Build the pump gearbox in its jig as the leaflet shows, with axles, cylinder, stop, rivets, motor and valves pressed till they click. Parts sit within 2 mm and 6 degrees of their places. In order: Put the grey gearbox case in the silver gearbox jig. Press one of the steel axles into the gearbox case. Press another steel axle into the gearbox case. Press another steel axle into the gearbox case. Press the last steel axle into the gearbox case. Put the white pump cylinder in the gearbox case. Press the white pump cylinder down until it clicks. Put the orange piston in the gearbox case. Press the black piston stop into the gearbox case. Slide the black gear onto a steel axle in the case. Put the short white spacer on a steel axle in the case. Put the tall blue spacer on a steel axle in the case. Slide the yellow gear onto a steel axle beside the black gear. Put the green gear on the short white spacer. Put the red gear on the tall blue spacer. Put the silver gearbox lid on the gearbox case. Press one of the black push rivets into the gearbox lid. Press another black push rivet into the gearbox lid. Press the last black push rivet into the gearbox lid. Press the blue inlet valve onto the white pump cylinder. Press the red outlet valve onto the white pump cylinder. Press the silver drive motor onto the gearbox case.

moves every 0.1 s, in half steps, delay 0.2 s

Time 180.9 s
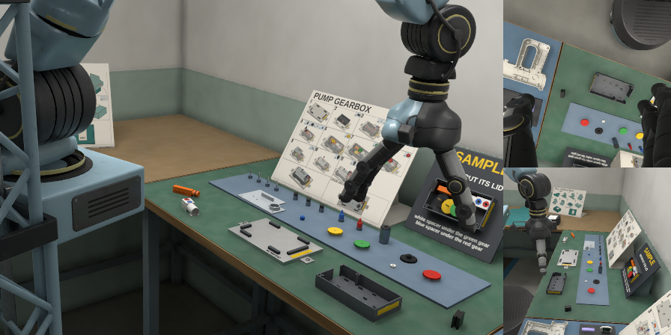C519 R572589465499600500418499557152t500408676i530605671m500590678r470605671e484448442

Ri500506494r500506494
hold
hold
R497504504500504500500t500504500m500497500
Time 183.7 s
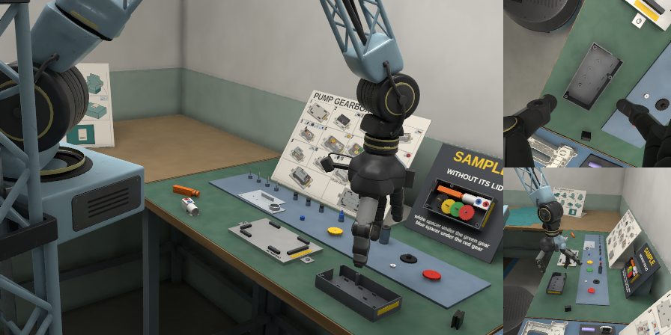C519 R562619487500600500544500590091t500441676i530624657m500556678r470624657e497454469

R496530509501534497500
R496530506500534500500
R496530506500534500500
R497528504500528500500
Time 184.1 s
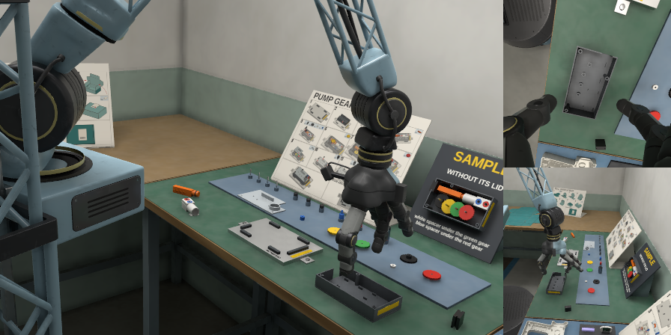C519 R561625489500600500566500575091t500441676i530625657m500556678r470625657e500457475

R497524504500516500500
R500518500500508500500
hold
hold
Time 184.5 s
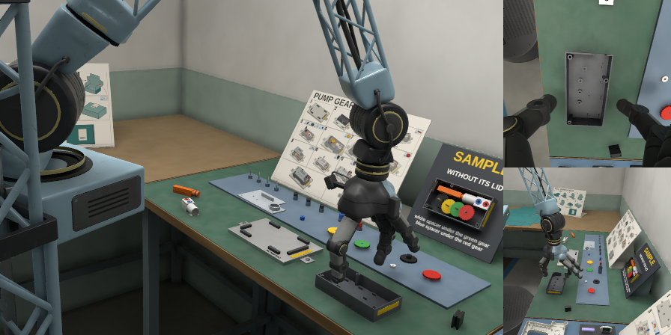C519 R560631490500600500579500562091t500441676i530625657m500556678r470625657e504461479

hold
hold
R500514500
R500530500
R500538500
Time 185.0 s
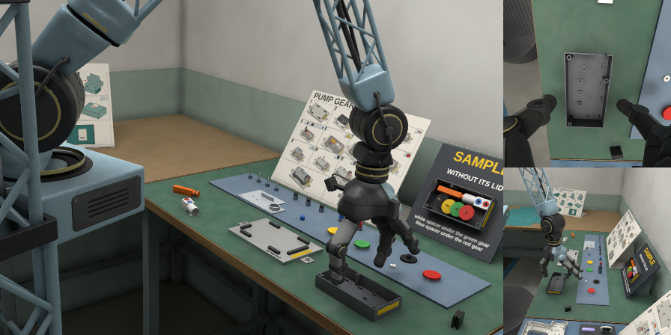C519 R560632490500600500579500562091t500441676i530625657m500556678r470625657e504461479

R501538497
R501532497
R500522500
R500512500
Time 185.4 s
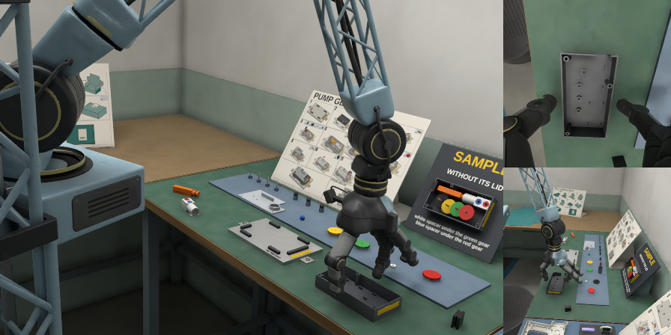C519 R560639490500600500579500562091t500441676i530625656m500556678r470625657e509466480

R500504500
hold
hold
Rt500503500m500496500
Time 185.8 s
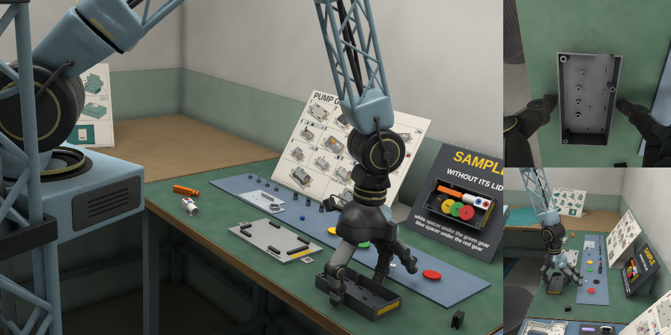C519 R561642489500600500579500562091t500441676i530625656m500556678r470625657e511468480

Rt500507500m500493500
Rt500510500m500490499
Rt500510497m500495500
Rt500504500m500495498
Rt500501500i500499501m500494500r500499501
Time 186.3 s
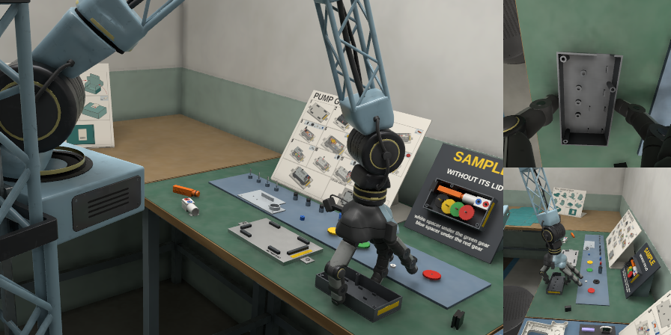C519 R560642489500600500579500562078t500448676i530625656m500549678r470625657e511468480

Rt500506500i500494505m500483498r500494505
Rt500514499i500493506m500476497r500493506
R500496500t500516498i500492506m500476496r500492506
R500490500t500519498i500492506m500475496r500492506
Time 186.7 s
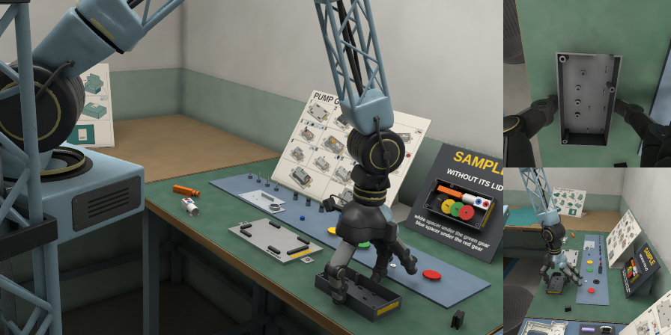C519 R560642489500600500579500562075t500448676i530622659m500546677r470622659e511468480

R494480510i500492506r500492506
R482466527i500492505r500492505
R467460550i500492505r500492505
R451466572i500492505r500492505
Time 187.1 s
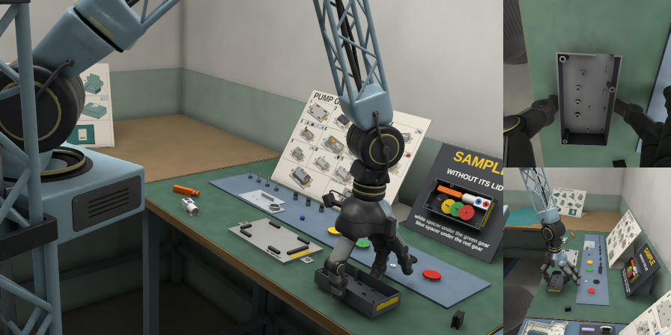C519 R560639491500600500579500562074t500449676i530613666m500547678r470613666e510467481

R442476585t500517498i500492505r500492505
R440482590i500492505r500492505
R440488590i500491504r500491504
R440494590
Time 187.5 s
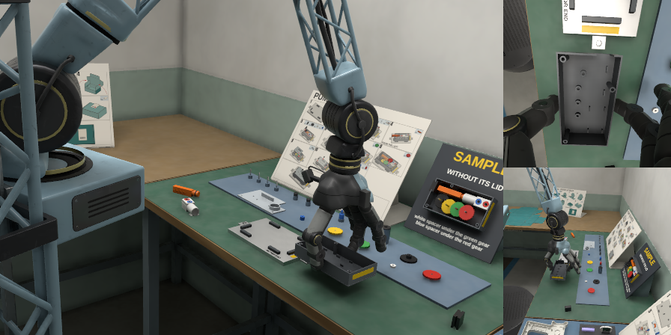C519 R549633507500600500579500562074t500449676i530603672m500547678r470603672e500460489

R441498592
R438500591
R438504591501498502500
R440508590
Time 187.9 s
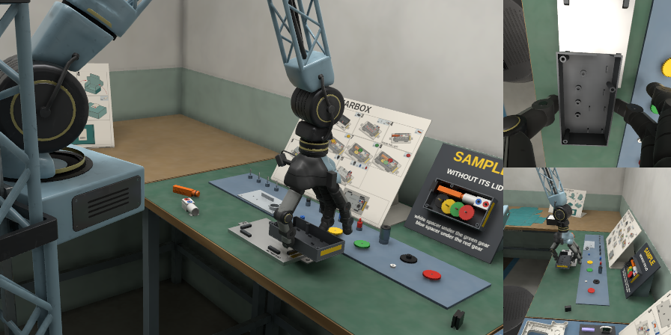C519 R536631526500600500579500562074t500449676i530595676m500547678r470595676e492457503

R450514579
R462518557
R477518534
hold
